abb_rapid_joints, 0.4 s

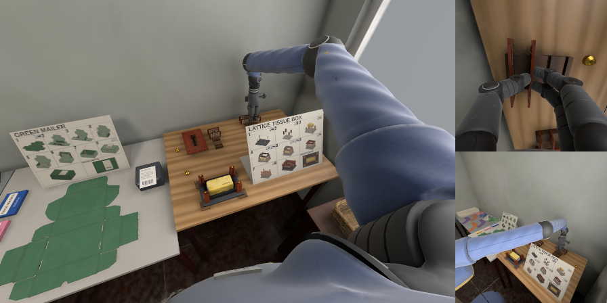R joints 93 31 -125 49 -70 25 -62, 961 -490 887, -7 1 -100, -99 14 7, 0, tips 0 -11 176, 15 11 177, -15 10 178. Torso joints 774. Base. Head -19 48. Camera 133 -33 1588, 63 -22 -75, -33 -94 0
MoveAbsJ [93.5,31.1,-124.9,48.7,-69.5,25.0,-61.7], vmax, fine, tool0;
g_MoveTo 0.0;
Set_thumb [0.0,-11.3,175.7];
Set_index [15.2,10.6,177.3];
Set_middle [-15.2,10.1,177.7];
Set_torso [774.3];
Set_base [0.0,0.0,0.0];
Set_head [-19.3,47.9];

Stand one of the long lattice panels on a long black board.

MoveAbsJ [95.9,33.0,-123.7,53.8,-70.9,23.2,-59.6], vmax, fine, tool0;
Set_thumb [0.0,5.5,166.7];
Set_index [15.2,-2.7,171.0];
Set_middle [-15.2,-3.3,171.5];
